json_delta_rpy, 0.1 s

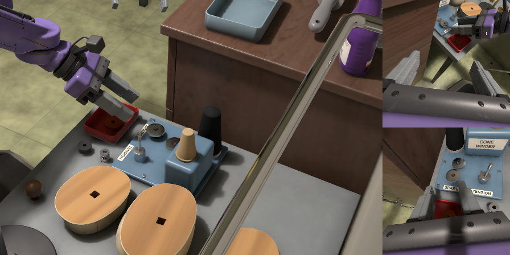R 482 140 68, 68 41 -61, 52 -86 0, 45. L 350 322 159, 58 -59 -56, -64 -76 14, 94. Camera 1088 -497 838, -42 59 -68, 78 62 6

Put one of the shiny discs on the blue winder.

{"right": {"position": {"x": 10.6, "y": 3.6, "z": -3.8}, "rotation": {"roll": 0.2, "pitch": -0.2, "yaw": 2.0}}}
